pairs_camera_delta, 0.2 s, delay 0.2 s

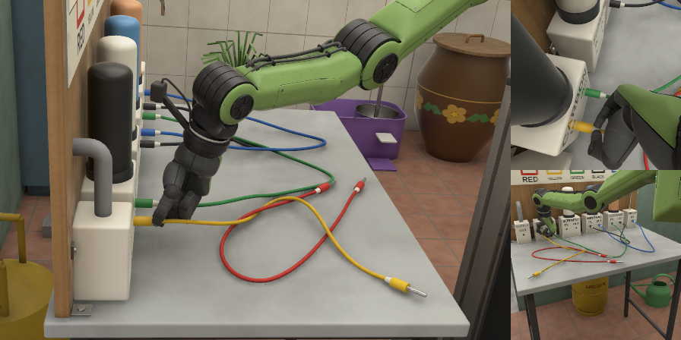R -143 83 986, -42 88 -21, -6 20 98, 0, tips 16 36 107, 19 53 108, 6 45 62, -10 43 56. Base. Camera 1317, 9 -91 -41

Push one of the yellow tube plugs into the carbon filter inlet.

position x=+1 y=-1 z=+1 rotation rx=-0.1 ry=-0.6 rz=+0.1 thumb thumb_x=+3 thumb_y=+18 thumb_z=-11 index index_x=+4 index_y=-17 index_z=-12 middle middle_x=+0 middle_y=+0 middle_z=+0 ring ring_x=+0 ring_y=+0 ring_z=+0 | base forward=+0 left=+0 turn_left=-0.1
